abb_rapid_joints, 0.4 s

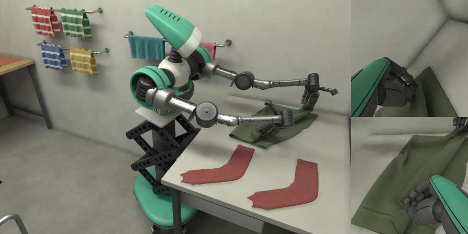R joints 83 -4 -55 33 96 -98 -36, 518 69 253, -63 -4 -78, 8 99 -11, 0, tips 15 48 121, 20 59 126, 3 56 125, -13 51 122, -28 54 109. L joints 83 4 15 32 -52 -94 64, 675 418 264, -13 3 -99, -10 -99 -1, 0, tips 19 -49 121, 22 -60 126, 4 -50 124, -13 -50 122, -27 -52 110. Torso joints 181. Base. Camera 809 -1055 976, -50 71 -50, 83 56 -4
T_ROB_R: MoveAbsJ [83.3,-4.3,-54.9,32.9,96.0,-97.7,-35.5], vmax, fine, tool0;
T_ROB_R: g_MoveTo 0.0;
T_ROB_R: Set_thumb [14.6,47.5,120.9];
T_ROB_R: Set_index [19.5,58.6,125.6];
T_ROB_R: Set_middle [3.5,55.6,124.7];
T_ROB_R: Set_ring [-12.6,51.4,121.6];
T_ROB_R: Set_little [-28.0,53.9,109.4];
T_ROB_L: MoveAbsJ [82.6,4.1,15.5,31.6,-51.7,-94.2,64.4], vmax, fine, tool0;
T_ROB_L: g_MoveTo 0.0;
T_ROB_L: Set_thumb [18.9,-49.4,121.0];
T_ROB_L: Set_index [22.4,-60.2,126.4];
T_ROB_L: Set_middle [3.8,-49.7,123.7];
T_ROB_L: Set_ring [-12.6,-49.5,121.8];
T_ROB_L: Set_little [-27.5,-51.6,109.6];
Set_torso [181.0];
Set_base [0.0,0.0,0.0];

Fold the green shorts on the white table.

T_ROB_R: MoveAbsJ [83.4,-4.5,-54.9,32.4,96.0,-97.8,-35.8], vmax, fine, tool0;
T_ROB_R: g_MoveTo 33.8;
T_ROB_R: Set_thumb [15.3,19.7,124.6];
T_ROB_R: Set_index [21.2,70.5,125.7];
T_ROB_R: Set_middle [4.0,71.8,126.0];
T_ROB_R: Set_ring [-12.6,70.0,121.1];
T_ROB_R: Set_little [-27.2,70.7,109.4];
T_ROB_L: MoveAbsJ [82.7,4.1,15.5,31.5,-51.7,-94.2,64.4], vmax, fine, tool0;
T_ROB_L: g_MoveTo 34.1;
T_ROB_L: Set_thumb [14.6,-19.4,124.1];
T_ROB_L: Set_index [20.8,-70.8,125.2];
T_ROB_L: Set_middle [4.2,-72.1,125.1];
T_ROB_L: Set_ring [-12.7,-68.8,121.3];
T_ROB_L: Set_little [-27.4,-70.5,109.6];
